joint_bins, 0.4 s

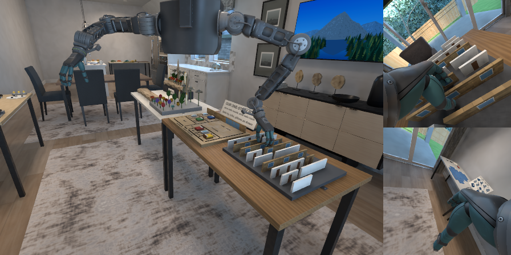R joints 78 110 -97 128 -116 39 -151, 391 -472 1207, 0 0 -100, 100 -1 0, 96, tips 15 -12 123, 21 106 124, 4 106 125, -13 107 122. L joints 1 79 -90 111 -30 -65 153, 143 461 895, 4 3 -100, -74 -67 -5, 46, tips 15 -16 124, 24 -77 125, 6 -77 125, -10 -40 66. Torso joints 618. Base. Camera 1198 328 1366, -90 -24 -37, -26 97 2

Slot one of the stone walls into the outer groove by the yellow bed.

128 128 128 128 128 128 128 255 128 128 128 128 128 128 128 128 128 128 128 128 127 122 129 120 128 130 129 92 128 124 128 128 133 128 128 133 128 128 128 128 128 128 128 128
